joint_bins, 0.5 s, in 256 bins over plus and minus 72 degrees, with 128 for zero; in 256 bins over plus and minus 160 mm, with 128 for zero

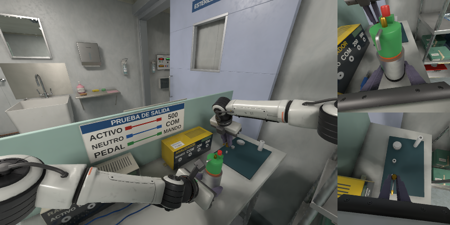R joints 110 45 -123 70 -98 79 94, 597 -484 972, 16 -43 -89, -94 -34 0, 16. L joints 92 -9 -115 84 -147 23 -105, 453 -291 915, 33 -76 -56, -92 -40 0, 67. Torso joints 361. Base. Camera 159 -27 1368, 89 -27 -38, -29 -96 0

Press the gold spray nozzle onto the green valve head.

147 129 134 156 135 154 154 18 128 128 128 128 128 128 128 118 128 128 128 128
